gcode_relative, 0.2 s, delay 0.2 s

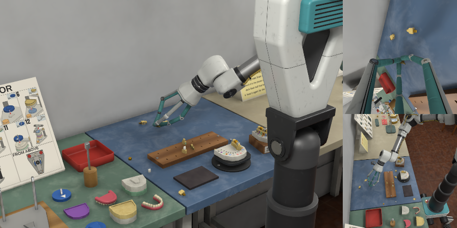R 695 -73 39, 51 47 -72, -82 0 -57, 2, tips 0 -1 198, 9 3 200, -11 3 199. Base. Camera -753 878 869, 74 -52 -42, -58 -82 -1

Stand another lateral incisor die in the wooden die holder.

G91 G1 X-12.8 Y-6.2 Z1.3 A4.3 B6.5 C-14.5 S0.0
